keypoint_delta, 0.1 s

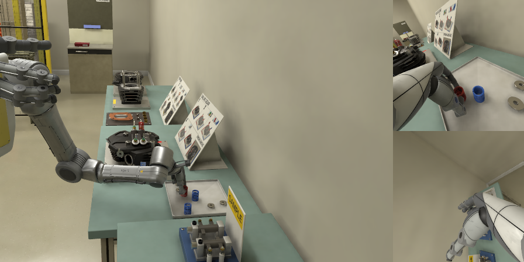R -237 117 611, 91 5 41, 36 40 -84, 104, tips 9 -10 133, 25 112 135, 7 113 135, -11 113 131. L -12 751 1348, 31 95 2, -5 4 -100, 12, tips 16 -31 122, 18 -70 123, 7 -47 71, -11 -45 63. Base. Camera 790, 2 35 94, 100 -5 0

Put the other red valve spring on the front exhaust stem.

R500500500500500500500500500 L493468512501499510500501486t501495499i500504499m500500498r500500498
